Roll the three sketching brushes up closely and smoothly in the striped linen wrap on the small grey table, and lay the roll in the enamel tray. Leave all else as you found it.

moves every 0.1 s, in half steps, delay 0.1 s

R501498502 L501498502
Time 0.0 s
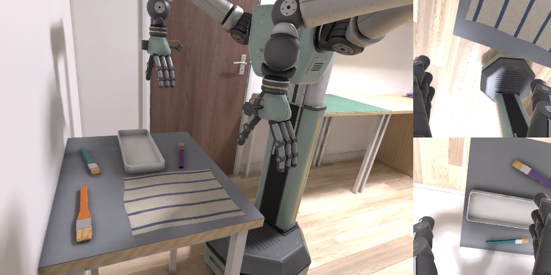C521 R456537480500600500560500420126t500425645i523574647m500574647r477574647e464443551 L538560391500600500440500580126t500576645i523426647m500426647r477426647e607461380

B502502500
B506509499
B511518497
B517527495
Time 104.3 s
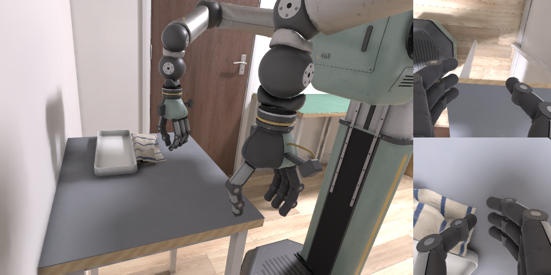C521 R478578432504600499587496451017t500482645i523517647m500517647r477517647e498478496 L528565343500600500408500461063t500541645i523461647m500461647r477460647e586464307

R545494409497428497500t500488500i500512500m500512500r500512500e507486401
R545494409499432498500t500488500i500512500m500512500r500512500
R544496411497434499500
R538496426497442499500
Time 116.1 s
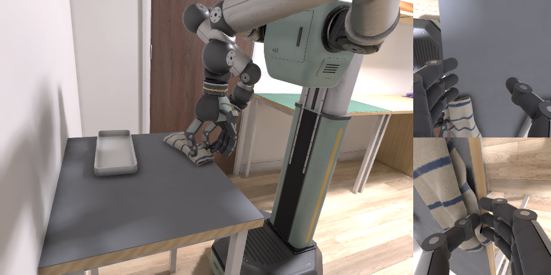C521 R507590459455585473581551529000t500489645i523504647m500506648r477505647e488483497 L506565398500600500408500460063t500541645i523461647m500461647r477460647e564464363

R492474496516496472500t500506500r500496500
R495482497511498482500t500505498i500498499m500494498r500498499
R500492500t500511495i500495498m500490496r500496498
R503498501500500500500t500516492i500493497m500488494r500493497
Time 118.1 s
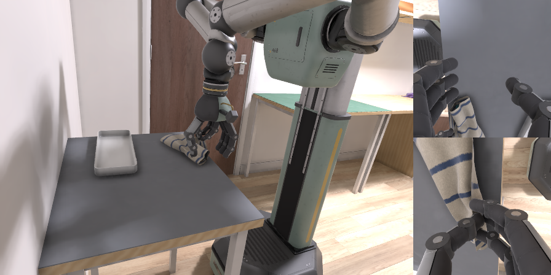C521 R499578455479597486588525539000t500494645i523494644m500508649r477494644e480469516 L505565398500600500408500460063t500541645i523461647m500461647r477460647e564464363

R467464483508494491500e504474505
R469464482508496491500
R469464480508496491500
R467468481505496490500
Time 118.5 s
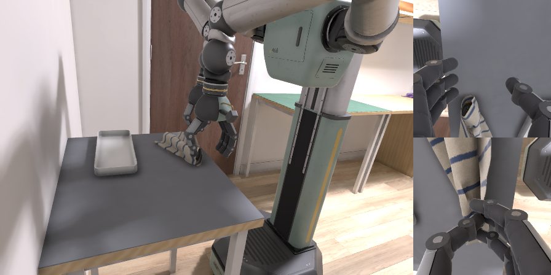C521 R492570451486599491588517544000t500494645i523494644m500508649r477494644e480464518 L505565398500600500408500460063t500541645i523461647m500461647r477460647e564464363

R465468482505496490500
R468472485508494491500
R477478486508494491500t500512494
R487488493
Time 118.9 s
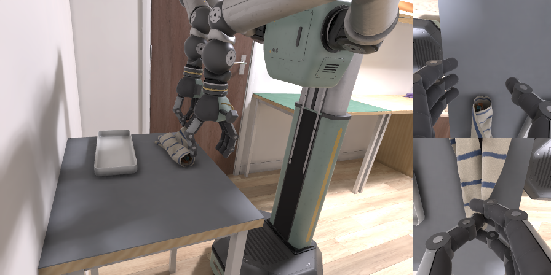C521 R485563447493600496587508548000t500494645i523494644m500508649r477494644e481461516 L505565398500600500408500460063t500541645i523461647m500461647r477460647e564464363

R497494499
hold
hold
hold
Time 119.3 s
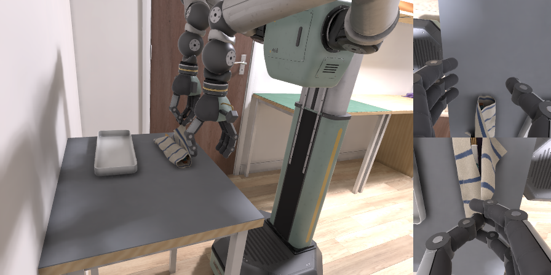C521 R484562445496600497587505549000t500494645i523494644m500508649r477494644e482460515 L506565398500600500408500460063t500541645i523461647m500461647r477460647e564464363

hold
hold
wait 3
R514502510499502503500
R526504517497502505500
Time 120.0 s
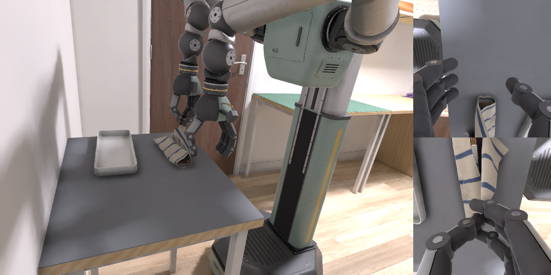C521 R484562445495600497587505549000t500494645i523494644m500508649r477494644e482460515 L505565398500600500408500460063t500541645i523461647m500461647r477460647e564464363

R536508520496502508500
R538510522496504508500
R538514522496504508500
R538516520496504508500
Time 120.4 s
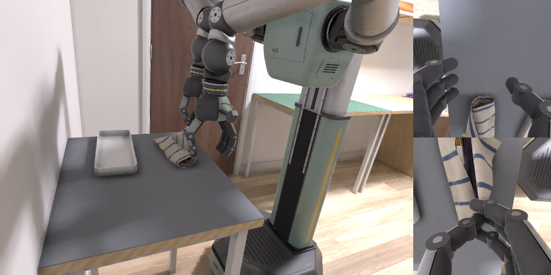C521 R491564449490599495588511547000t500494645i523494644m500508649r477494644e481461517 L506565398500600500408500460063t500541645i523461647m500461647r477460647e564464363

R538520520495502506500e501506496
R536522520495502506500
R531520518496504508500
R525518513498504507500
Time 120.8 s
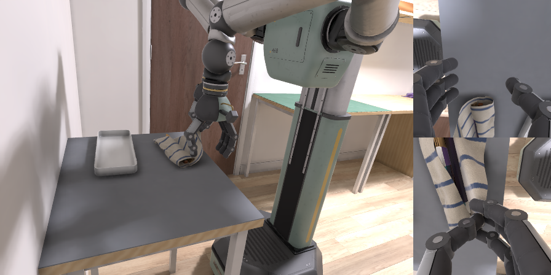C521 R499569453485599492588517544000t500494645i523494644m500508649r477494644e481462516 L506566398500600500408500460063t500541645i523461647m500461647r477460647e564464363

R515510508
hold
hold
hold
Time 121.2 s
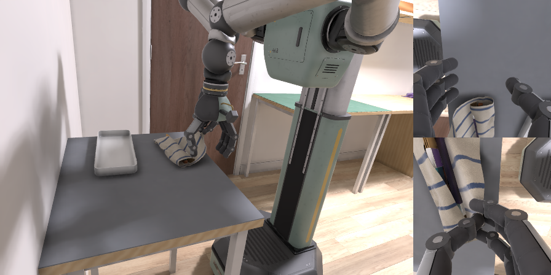C521 R501571454482598492588520543000t500494645i523494644m500508649r477494644e482464514 L505565398500600500408500460063t500541645i523461647m500461647r477460647e564464363

R501498504498500501500
R503502503 Lt500497500i500502500m500502500r500502500
R511516507500502500500 Lt500498500i500501500m500501500r500501500
R518530511500504500500 Lt500499500
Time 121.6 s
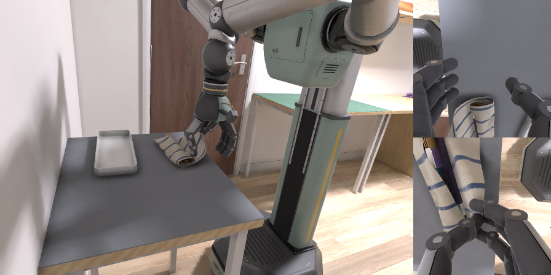C521 R501572454482598491588520543000t500494645i523494644m500508649r477494644e481464514 L505565398500600500408500460062t500540645i523461647m500461647r477461647e564464363

R521540514500504500500
R521544514500504500500 Lt500496500i500502500m500502500r500502500
R521548512500504500500 Lt500498500
R516544510 L503500510t500497500
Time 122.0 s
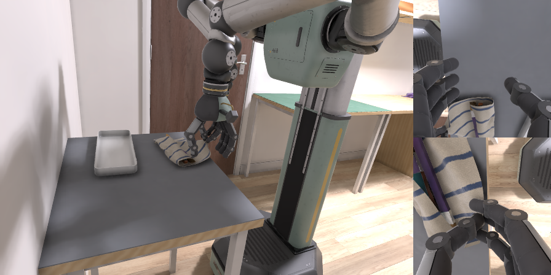C521 R506581457482598492590520540000t500494645i523494644m500508649r477494644e481470511 L505565398500600500408500460059t500539645i523462647m500462647r477462647e564464363

R511538507500504500500 L506504527t500501500
R508526506t500511494i500501500m500486494r500501500 L510510545501500497500t500499500i500501500m500501500r500501500
R508510506498502501500t500504497i500508502m500493496r500508502 L512514559t500500499
R508496506t500502499i500509502m500494496r500509502 L514514565501502496500t500499500
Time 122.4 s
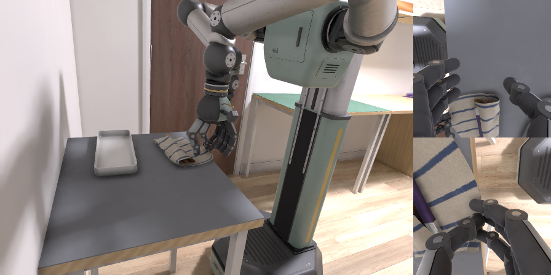C521 R508588458482598493590520538000t500494644i523494644m500508649r477495644e482477509 L507567405501600501408501460057t500538645i523463647m500463647r477463647e562465364

R509486508t500496500i500513502m500500497r500513502 L514514567t500501500e462506524
R507478508501500497500t500498501i500508501m500497497r500507501 L514516565501500497500t500501500e463506524
R498464513503500491500t500494501i500508501m500500498r500507501 L514516565501500497500
R485456519506500486500t500491501i500508501m500505499r500508501 L512514565501500497500
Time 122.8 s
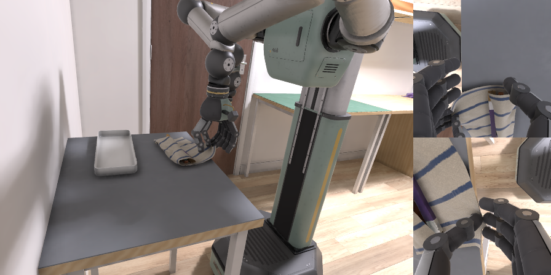C521 R509585459483598493591518538000t500491645i523506646m500508647r477506646e482475509 L510571418503600501408503461057t500538645i523463647m500463647r477463647e554466369

R466462532507500483500t500487500i500510500m500510499r500510500 L512516567501500497500
R452476540507500483500t500489500i500511500m500512500r500511500e480478571 L512516567501500497500
R443488545507500483500t500489500i500512500m500512501r500512500 L514516565503502497500t500499500
R444496542507500483500t500490500i500512501m500511501r500512501 L513514561
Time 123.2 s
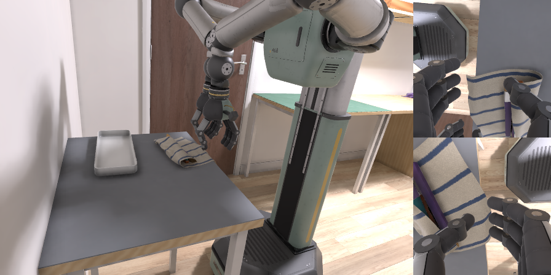C521 R501578466495600498592505538021t500479645i523517646m500518646r477517646e478470522 L513575433505600502408506461057t500538645i523463647m500463647r477463647e546470375

R450498534507500483500t500489500i500512500m500511500r500512500 L512512553501500497500
R462498526506500486500t500488500i500512500m500511500r500512500 L510508541501500497500
R483498514504500492500t500490500i500510500m500510500r500510500 L506504519
Ri500506500m500506500r500506500 L504500505
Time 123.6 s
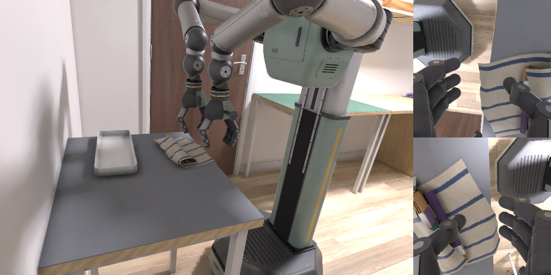C521 R492578473507600502592493538046t500467645i523532647m500531647r477532647e475469533 L515577443507600503408508462057t500538645i523463647m500463647r477463647e540473381

hold
R502500499500500500500
hold
hold
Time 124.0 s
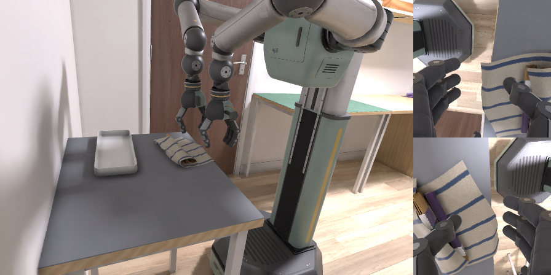C521 R492578473508600503592492538055t500463645i523536647m500535647r477536647e475469534 L515577443507600503408508462057t500538645i523463647m500463647r477463647e540473381

hold
hold
L502500499
hold
L502500499
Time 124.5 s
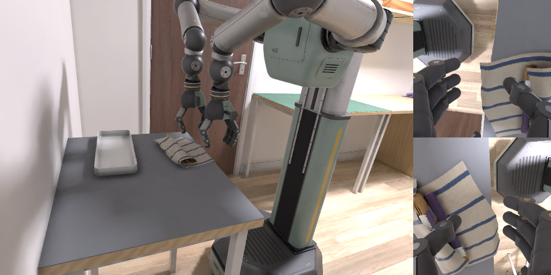C521 R492578473508600503592492538055t500463645i523536647m500536647r477536647e475470534 L515578443507600503408508462057t500538645i523463647m500463647r477463647e540473381

hold
hold
R498516507 L500514513
R496534514 L498532521
R496546514 L496544522e479526521
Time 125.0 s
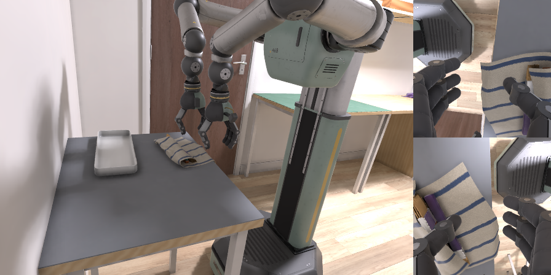C521 R491581474507600503592492538055t500463645i523536647m500536647r477536647e475470534 L515580444507600503408508462057t500538645i523463647m500463647r477463647e539474382

R497546509 L498546515
R500534506 L500536506
R503520501 L503524503500500500500
R504510501 L503510501
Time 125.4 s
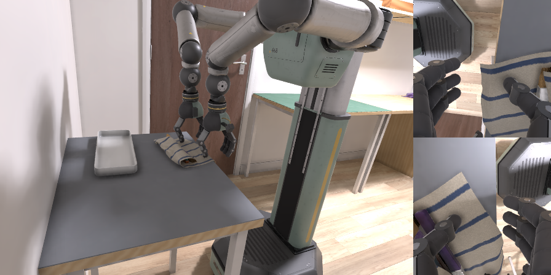C521 R490589476508600503592492538055t500463645i523536647m500536647r477536647e474476534 L514589447507600503408508462057t500538645i523463647m500463647r477463647e536480386

L504502501
R510504505 L500502500
R516504510 L495500497
R521504512 L494500495t500501501
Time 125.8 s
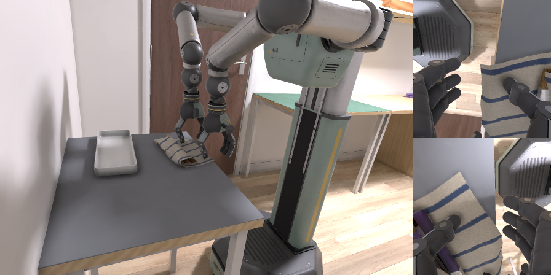C521 R491590476506600502592493538056t500462645i523536647m500536647r477536647e474477534 L514589447507600503408507462055t500536644i523463647m500463647r477463647e536481386

R523504512500500500500 L494502495498500501500
R525510513495500512500t500501500e499500503 L496506495496500514500t500502501
R526514515488500523500 L499512496491500526500t500503501
R528516515485500528500t500502500 L501514497489500533500
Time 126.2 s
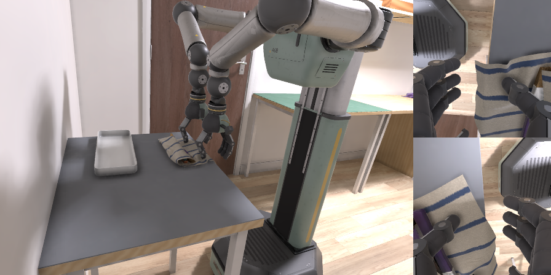C521 R495590478499600499592501538057t500461645i523536647m500536647r477536647e474477535 L512590446500600501408500462055t500536645i523463647m500463647r477463647e536481386

R524516511482502529500 L501514497490498535500t500504501
R520516511480502529500t500503500 L499516498492498536500t500503500
R518516509480502529500 L497514499492498536500
R518516509482502529500t500504500 L499514498492498536500e488520521
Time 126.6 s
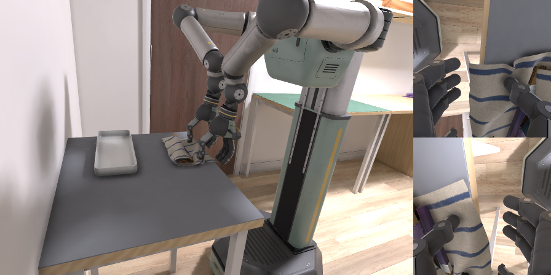C521 R499593479477596485589527536057t500461645i523536647m500536647r477536647e474480534 L511593445474596494411473462058t500539645i523464647m500463647r477463647e535483387

R515516508482502529500e508546464 L499514498492498536500e484524528
R513516507482504531500e512562452 L497514499490498536500e478538536
R511514503482504529500t500505500e517564440 L498512501492496534500
R509510501488502516500e517540459 L499506503496498520500t500499500
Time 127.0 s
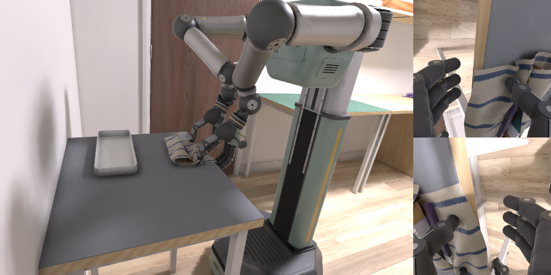C521 R500596480455585474581551529058t500460645i523536647m500536647r477536647e476490526 L510596444449585487423449463059t500540645i523464647m500463647r477463647e531489393

R506504500495500506500t500506500 Lt500498500
hold
Rt500507500
Lt500497500
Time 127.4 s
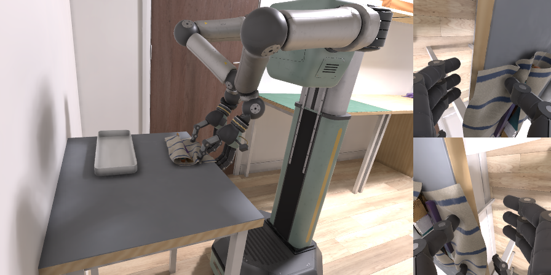C521 R501597480451582470578557527057t500461645i523536647m500536647r477536647e478495520 L509596444444582486426444463058t500540645i523464647m500463647r477463647e530493397

L509500503
Rt500507499 L514500506
L515500508t500497500
R504500501t500503500i500498500m500498500r500498500 L513498507i500502500m500502500r500502500
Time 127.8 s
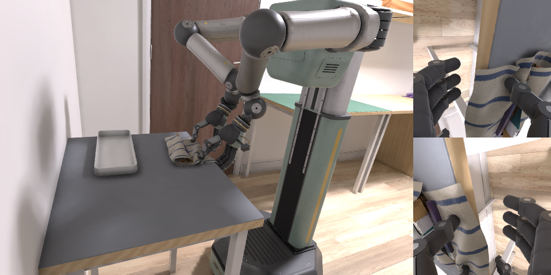C521 R501597480451582470578557527057t500461645i523536647m500536647r477536647e478495520 L511596445444582486426444463058t500539645i523464647m500463647r477463647e529493398

R502494499t500504500 L508494504t500498500i500501500m500501500r500501500
R496486499t500507499i500497499m500497499r500497499 L500490500t500495500i500502500m500502500r500502500
R486486494t500507499i500497500m500497500r500497500 L493488498t500499500
R480492489t500507499i500496500m500496500r500496500 L491492497t500496500i500505500m500505500r500505500
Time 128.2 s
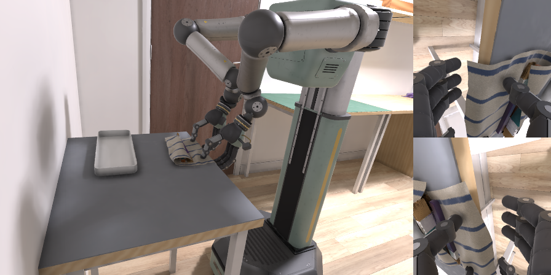C521 R499595480451582470578556527050t500466645i523534646m500533646r477533646e478494521 L511595445445582486426444463054t500537645i523465647m500465647r477465647e529494399

R480496489t500500501i500499500m500500501r500499500 L491496497t500495500i500505500m500505500r500505500
R485498492t500502501i500497500m500497500r500497500e492498534 L492496496t500495500i500505500m500505500r500506500
R495498497t500504500i500495500m500495500r500495500 L499494498t500495500i500505500m500505500r500506500
R503496503t500505500 L504494501t500494500i500505500m500505500r500506500
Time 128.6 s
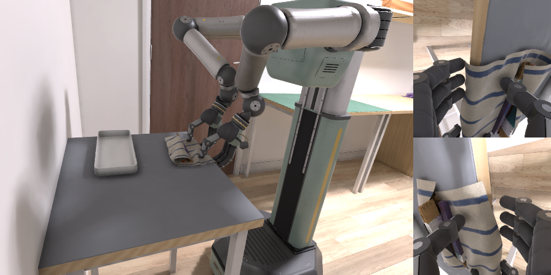C521 R495595478451582471578556527044t500469645i523531646m500531647r477530646e476491527 L509594444445582486426444463045t500533645i523470647m500470647r477470647e530492396

R508494504t500505500i500495500m500495500r500495500 L508494504t500494500i500505500m500505500r500506500
R507494502t500505500i500495500m500495500r500495500 L508494504t500494500i500505500m500505500r500505500
R507494502t500505500i500495500m500495500r500495500 L507494502t500494500i500506500m500505500r500504500
R507494502t500505500i500495500m500495500r500496500 L507494502t500496499i500502499m500502499r500502499
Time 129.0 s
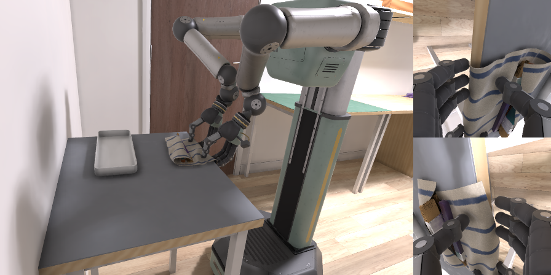C521 R496594478451582471578556527032t500474645i523524646m500524647r477524646e476491527 L510593445445582486426444463033t500526645i523476647m500476647r477477647e529491397

R507494502t500505500i500495500m500495500r500496500 L507494502t500492498i500504499m500504499r500505499
R507494502t500505500i500495500m500495500r500496500 L507494502t500497500i500503500m500503500r500504500
R508494504t500505500i500495500m500495500r500496500 L507494502t500496500i500504500m500504500r500504500
R509494501t500505500i500495500m500495500r500496500 L508494504t500497500i500504500m500504500r500504500
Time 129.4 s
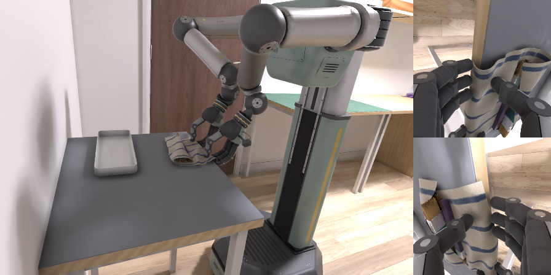C521 R497593479451582471578556527021t500480645i523518646m500519647r477519646e476491526 L511592445445582486426444463023t500521644i523480646m500480646r477481646e529491398

R509494501t500505500i500495500m500495500r500496500 Lt500496500i500504500m500504500r500505500e495492510
R507496502t500505500i500495500m500495500r500496500 L507496502t500496500i500504500m500504500e492484515
R505496503t500504500i500496500m500496500r500496500 L507494502t500496500i500504500m500504500r500505500
R506494505t500505500i500495500m500495500r500496500 L508494504t500496500i500504500m500504500r500505500
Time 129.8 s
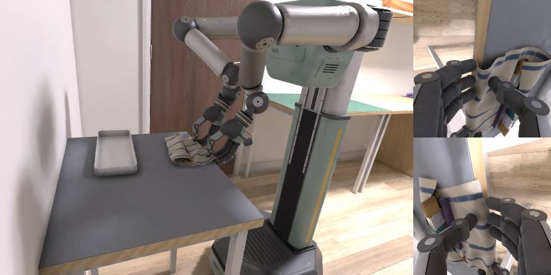C521 R498592479451582470578556527010t500485645i523513647m500513647r477515646e476492525 L512591445445582486426444463015t500517644i523485646m500484646r477486646e528489400

R508494504t500505500i500495500m500495500r500495500 L508494504t500496500i500504500m500504500r500505500e495490510
R507494502t500505500i500495500m500495500r500495500 L508494504t500496500i500504500m500504500r500505500e493488513
R506494500t500505500i500495500m500495500r500495500 Lt500496500i500504500m500504500r500505500e496490508
R504494501t500505500i500495500m500495500r500495500 L503496501499500498500t500496500i500504500m500504500r500505500
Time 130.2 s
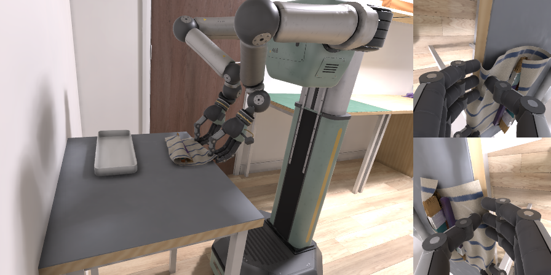C521 R499591480451582471578556527000t500491645i523507647m500507647r477510647e477491524 L513591446445582486426444463006t500512644i523489646m500489646r477492647e526487403

R500492500506500492500t500505500i500495500m500494500r500495500 L499490498503500489500t500496500i500504500m500504500r500505500
R497486499513498481500t500506500i500495500m500493499r500495500 L497486499506502479500t500496500i500505500m500504500r500505500
R496476493517498474500r500495500 L494478500508502470500t500496500i500505500m500505500r500505500
R495474491516496472500t500504498i500498499m500494497r500499499 L492474500507502469500t500495500i500505500m500506500
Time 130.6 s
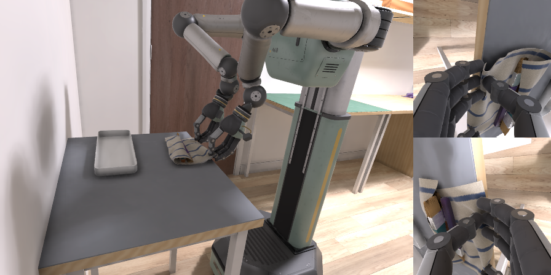C521 R498589480459588476583547530000t500493646i523502647m500506649r477504647e475487529 L513589445454588489420453462000t500510645i523494647m500492647r477497647e529483397

R496480495511498482500t500510495i500496498m500490496r500496498 L494480500506502479500t500494500i500505500m500507499
Rt500515492i500494497m500487495r500495497 L498492501t500496498i500501499m500504498r500502499
Rt500501499i500504501m500497498r500502501 Lt500490495i500503498m500508496r500504498
R503500501500500500500t500499500m500498498 Lt500486493i500505498m500511495r500506497
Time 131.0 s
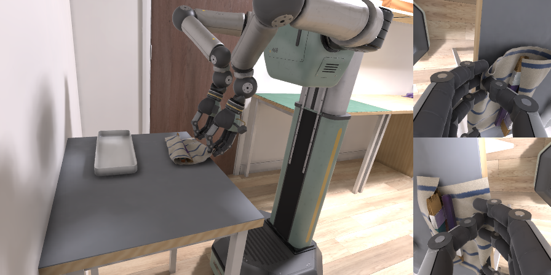C521 R498586479469593481587535534000t500495645i523497645m500507649r477499645e474481535 L512586446465593492414465462000t500509646i523499646m500491648r477501646e533477390

Lt500484492i500506498m500513495
Rt500500499 Lt500485493
Rt500501499i500501500m500497498 Lr500502499
Rt500502499
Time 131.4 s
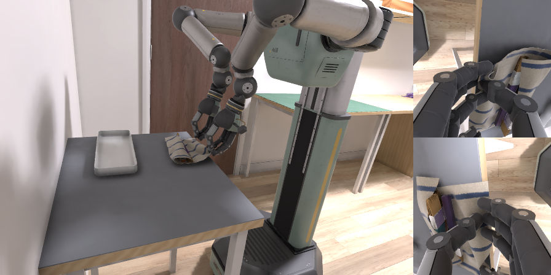C521 R498586479469593481587535534000t500493646i523503647m500508648r477503647e474481536 L512586446465593492414465462000t500506645i523504644m500489649r477506644e533478390

Rt500503498i500500499m500496498r500499499
L503498501
Rt500503499i500499500r500499500
Rt500504498i500499500
R504500501t500503499
R512502505497500503500t500497499i500505500m500501499r500506500
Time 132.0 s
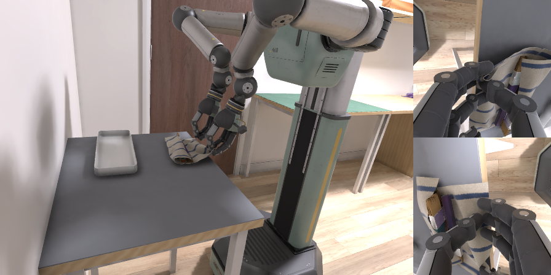C521 R498586479469593481587535534000t500493645i523503646m500508648r477503646e474481536 L512586446465593492414465462000t500504644i523505644m500488649r477506644e533478390

R517506507494500508500t500499500i500503500m500499499r500503500
R514514506491502513500t500495500i500507500m500503499r500507500 Lt500489494
R509520501491502518500t500492501i500509501m500506500r500508501
R501524497489502518500t500490501i500511501m500509500r500511501
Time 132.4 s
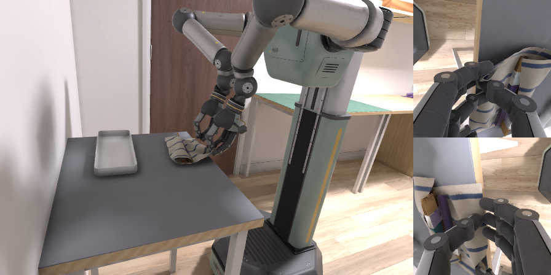C521 R500588480464591478585541532000t500491645i523506646m500508647r477507646e474484532 L512586446465593492414465462000t500504644i523505644m500488650r477506644e533477390

R494526494489502518500t500488500i500512500m500511500r500512500
R494526495490502514500t500488500i500512500m500511500r500512500
R497522499493502511500t500488500i500512500m500512500r500512500
R503518501t500486500i500512500m500512500r500512500
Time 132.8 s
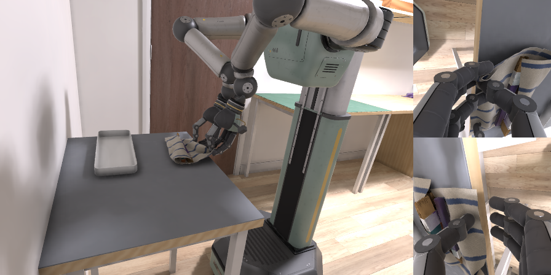C521 R498594478453584472580554527023t500479645i523520646m500520647r477520647e476492526 L512586446465593492414465462000t500504644i523505644m500488650r477506644e533477390

R505516503t500484499i500511500m500512500r500511500
R505512503t500485499i500509500m500509500r500509500
R510508505t500489499
R514502506
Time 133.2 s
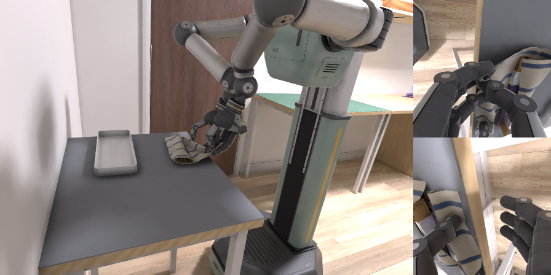C521 R499597479451582470578557526054t500461644i523533647m500533647r477533647e477496524 L512586446465593492415465462000t500504644i523505644m500488650r477506644e533478390

R516498505t500498500
R511496503t500501500
Rt500505501
R503498501t500506501
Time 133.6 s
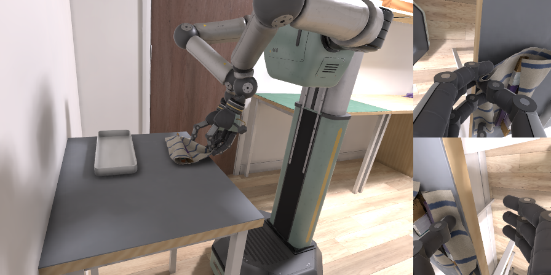C521 R501597480451582471579556526062t500456644i523536647m500535647r477536647e478498523 L512586446465593492415465462000t500504644i523505644m500488650r477506644e533478390

hold
R505500503t500505500
R509502503t500505500
R514502506t500506500e504502486
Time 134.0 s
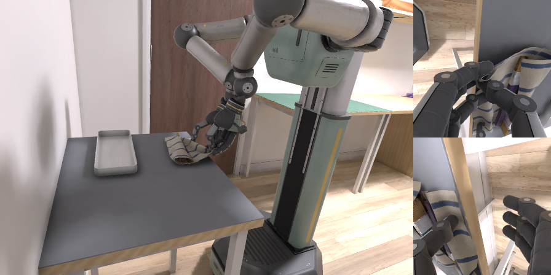C521 R501597480451582471578556526059t500459645i523536647m500536647r477536647e478498522 L512586446465593492415465462000t500504644i523505644m500488650r477506644e533477390

R519502509t500507500e507500475
R519502509e508500472
R514502506t500508500e507492475
R510498505501500497500e502482487
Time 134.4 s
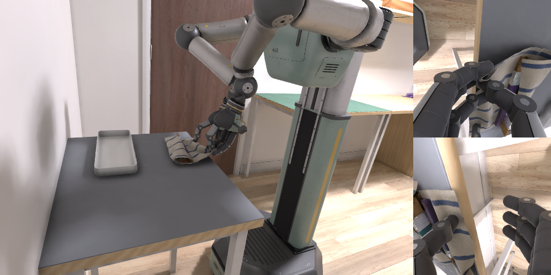C521 R503597481451582470578557526059t500459645i523536647m500536647r477536647e480498517 L512586446465593492414465462000t500504644i523505644m500488650r477506644e533478390

R506484505505500494500t500509500e490468509
R501470502507498489500e482450537
R495460497509498487500t500503500e479442553
R490460495507498489500t500497500e481450552
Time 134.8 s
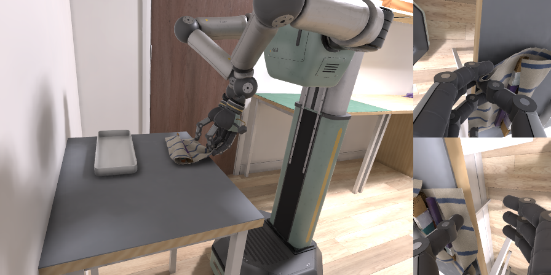C521 R503593481455585473581552528051t500467645i523536647m500536647r477536647e479492517 L512586446465593492414465462000t500504644i523505644m500488650r477506644e533478390

R478474490
R471492486501500497500t500496500e488496556
R476504489e489510547
R484510495
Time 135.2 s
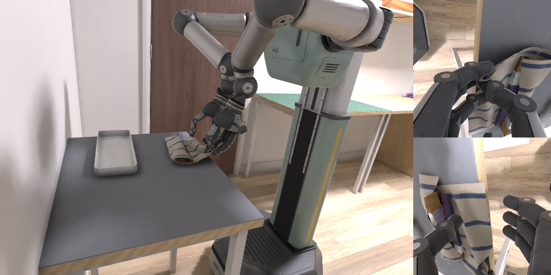C521 R498589479459588475583548530054t500463645i523536647m500536647r477536647e475485528 L512586446465593492415465462000t500504644i523505644m500488650r477506644e533478390

hold
hold
hold
hold
